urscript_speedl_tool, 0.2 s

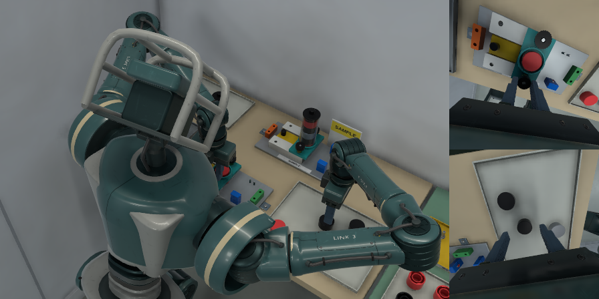R 289 1112 853, -1 100 -1, -50 -1 -86, 63. L -20 1114 974, 0 100 0, 88 0 -47, 26. Base. Camera 1192, 1 72 69, 100 -1 0

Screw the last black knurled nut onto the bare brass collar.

speedl(in_tool([0.000, 0.000, 0.000, 0.00, 0.00, 0.00]), a=5) # right
rq_move(109) # right
speedl(in_tool([0.000, 0.002, 0.000, 0.01, 0.01, 1.17]), a=5) # left
rq_move(217) # left
set_base([0.000, 0.000, 0.00])
